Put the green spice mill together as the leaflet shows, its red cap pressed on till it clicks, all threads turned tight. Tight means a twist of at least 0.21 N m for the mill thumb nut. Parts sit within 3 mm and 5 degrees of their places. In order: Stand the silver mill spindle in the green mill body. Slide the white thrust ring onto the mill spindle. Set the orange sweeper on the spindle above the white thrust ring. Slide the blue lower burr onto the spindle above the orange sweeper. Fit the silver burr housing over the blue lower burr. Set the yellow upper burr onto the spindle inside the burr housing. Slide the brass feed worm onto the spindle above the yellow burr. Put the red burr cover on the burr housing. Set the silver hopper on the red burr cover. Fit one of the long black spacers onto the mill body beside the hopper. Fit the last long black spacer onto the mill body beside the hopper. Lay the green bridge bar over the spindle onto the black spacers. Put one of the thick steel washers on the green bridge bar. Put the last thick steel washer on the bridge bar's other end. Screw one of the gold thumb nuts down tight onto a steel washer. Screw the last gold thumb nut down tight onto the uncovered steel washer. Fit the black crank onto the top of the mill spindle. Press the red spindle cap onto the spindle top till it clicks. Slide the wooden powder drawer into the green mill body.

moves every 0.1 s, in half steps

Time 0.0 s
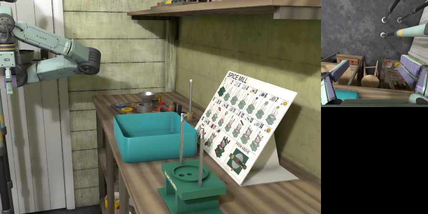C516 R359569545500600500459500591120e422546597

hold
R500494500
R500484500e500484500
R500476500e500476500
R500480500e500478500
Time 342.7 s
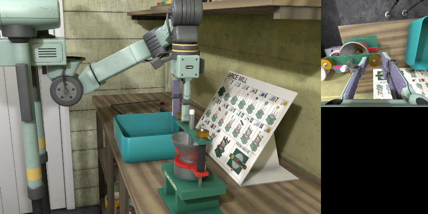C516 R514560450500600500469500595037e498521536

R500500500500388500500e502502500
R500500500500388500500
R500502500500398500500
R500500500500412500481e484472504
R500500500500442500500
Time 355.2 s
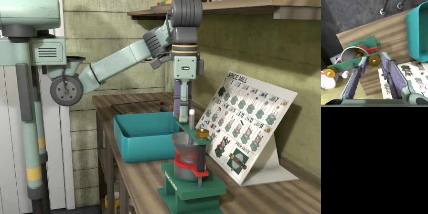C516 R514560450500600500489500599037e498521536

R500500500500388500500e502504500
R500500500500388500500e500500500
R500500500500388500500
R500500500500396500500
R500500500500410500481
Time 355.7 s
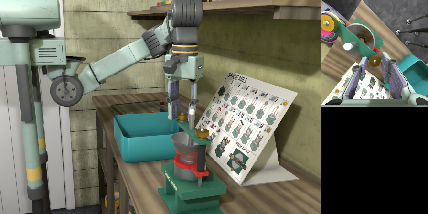C516 R514560450500600500411500545037e497519536

R500500500500442500500e496494503
R500500500500474500500
hold
R502500500
hold
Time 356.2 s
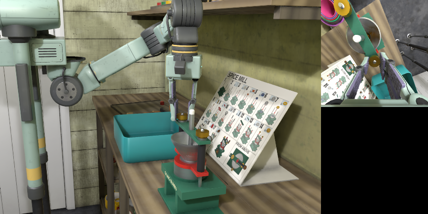C516 R514560450500600500402500519027e496518536

hold
hold
hold
R502500500500538500500
R502500500500576500500
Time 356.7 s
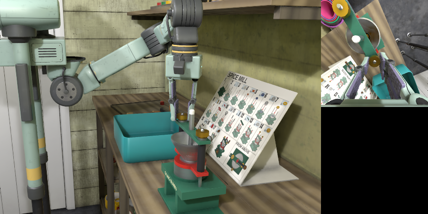C516 R514560450500600500404500529027e497519536

R502500500498598500500e514528500
R502500500498608500500
R502500500500614500500
R502500500500616500500e513532494
R502500500500612500500
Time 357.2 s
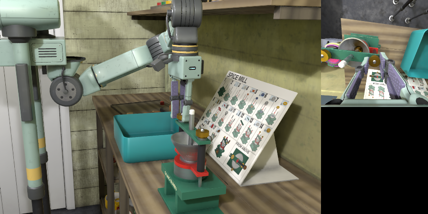C516 R514561450500600500470500595027e501528535

R502500500500612500500e510526497
R502500500498614500500e502504502
R502500500498614500500e500500502
R502500500498614500500e502506500
R502500500498612500500e499498504
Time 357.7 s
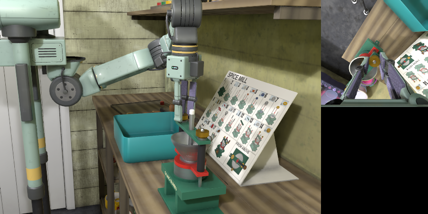C516 R514561450500600500566500575027e502530534

R502500502498614500500
R502500502498614500500e500500502
R502500502500612500500e499496504
R502500502500614500500e502504500
R502500502500614500500e499498504
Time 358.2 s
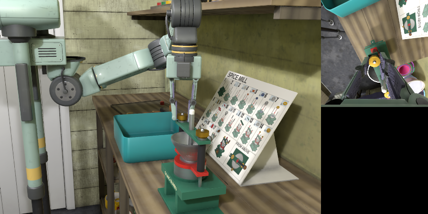C516 R514561450500600500598500482027e502531534

R502500502500614500500e498498502
R502500502500614500500e502504500
R502500502500612500500e500498500
R502500502500614500500e500500502
R502500502500612500500e497492504
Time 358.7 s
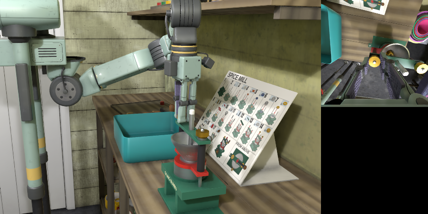C516 R514561450500600500535500406027e502531534

R504500501500614500500e498498502
R504500499500612500500e502506500
R504500499500614500500e500498500
R504500499500612500500e500500500
R504500499500606500500
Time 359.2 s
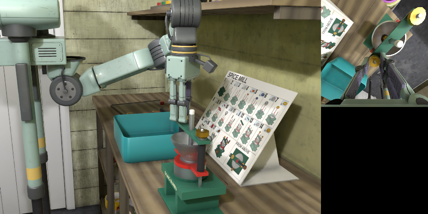C516 R514561450500600500438500422027e502530534

R504500499500590500510e507520493
R502500500500554500500
R502500500500510500500
R500500500500464500500
R500500500500428500500e493482507
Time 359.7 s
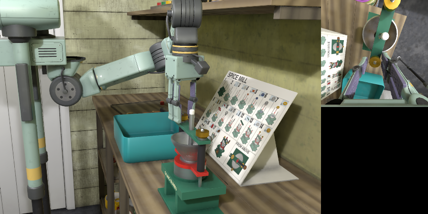C516 R515561450500600500417500444037e503533533

R500500500500404500500
R500500500500392500500e487470510
R500500500500388500500
R498498502500388500500e487468508
R500500500500386500500
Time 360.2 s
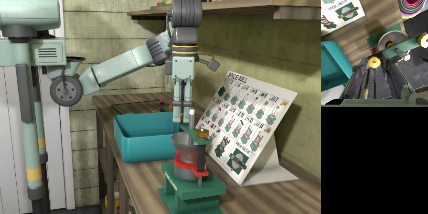C516 R514561450500600500497500400037e500526535

R500500500500388500500e483466508
R500500500500390500500e491482505
R500498500500388500500
R500500500500388500500e502504500
R500500500500388500500
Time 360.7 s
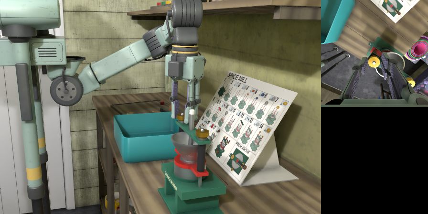C516 R515561450500600500584500446037e498521536

R500500500500388500500e498498502
R500500500500388500500e500502502
R500500500500386500500
R500500500500388500500e502506500
R500500500500388500500
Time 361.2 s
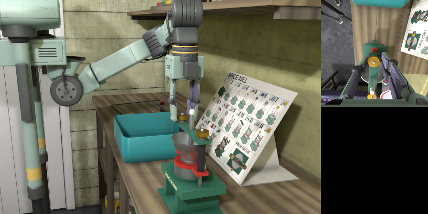C516 R514561450500600500590500543037e498521536

R500502500500386500500e504508499
R500500500500388500500
R500500500500388500500e502504500
R500498500500388500500
R500500500500388500500e502506500
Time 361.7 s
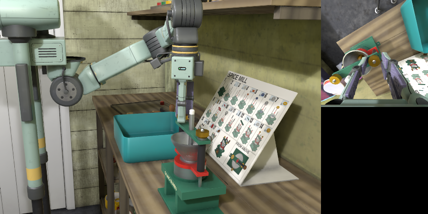C516 R514561450500600500509500600037e498521536

R500500500500388500500
R500502500500390500500e500500500
R500498500500390500500e500498502
R500500500500388500500
R500500500500394500500
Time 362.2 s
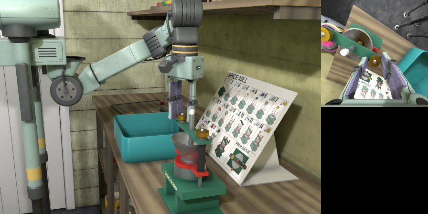C516 R514561450500600500420500561037e497520536

R500500500500410500481e498498500
R500500500500442500500
R500500500500474500500
hold
hold
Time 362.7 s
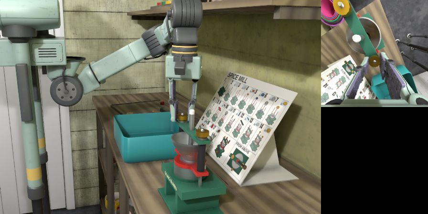C516 R514561450500600500402500519027e497520536

hold
hold
R502500498500538500500
R502500498500576500500
R502500498498600500500
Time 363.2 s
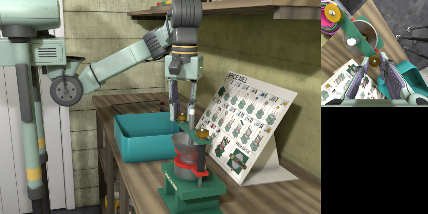C516 R514561450500600500410500543027e498522536

R502500500498608500500e516530496
R502500500498614500500
R502500500498614500500
R500500500498616500500e511530492
R500500500498614500500e503508496
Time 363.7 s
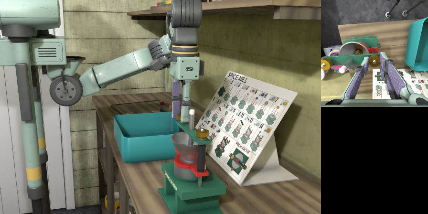C516 R514561450500600500487500599027e502530534

R500500500500616500500e498498502
R500500500498612500500
R500500500498614500500e500498502
R500500500500612500500e498496502
R500500502500612500500e502504500
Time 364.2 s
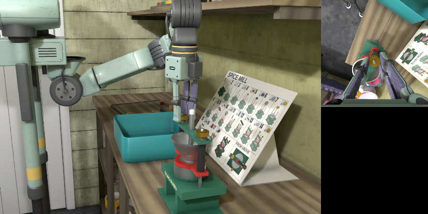C516 R514561450500600500578500562027e502530534

R500500502500614500500e498498502
R500500502500616500500e500502502
R502500502500614500500e500500502
R502500502500616500500e500498502
R502500502500616500500e502506500
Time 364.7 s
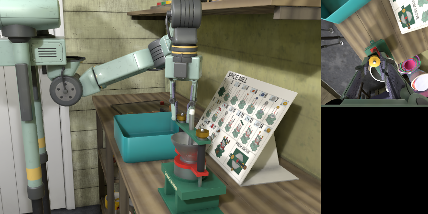C516 R514561450500600500594500466027e502530534

R502500502500616500500e498498502
R504500501500616500500e500498498
R504500499500614500500e498496500
R500500498500614498500e498496500
R498500498500618498500e502506500
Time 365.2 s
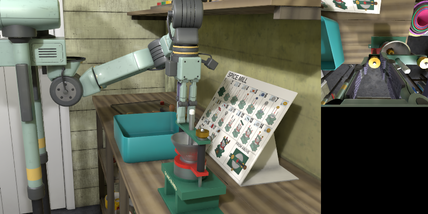C516 R514561450500600500520500402029e502530534

R500500500500614500500e500498500
R502500500500604502500e498496500
R498500500500592500500
R498500502500558500500
R500500500500526500500
